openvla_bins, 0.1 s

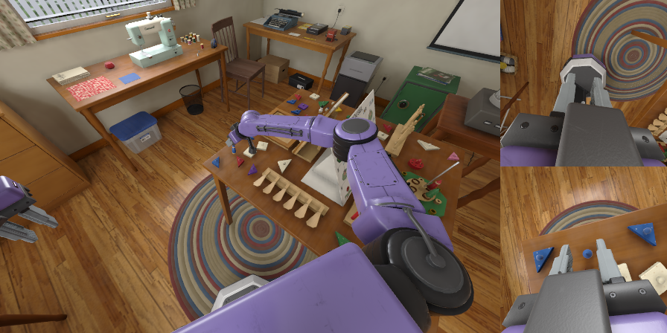R -81 -119 836, -41 17 90, 71 -56 43, 39. L -442 129 377, 0 62 78, 61 -63 49, 27. Base. Camera 1426, 0 -62 -79

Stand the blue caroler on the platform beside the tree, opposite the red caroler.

128 134 136 128 128 128 107 128 128 128 128 128 128 73 128 128 128
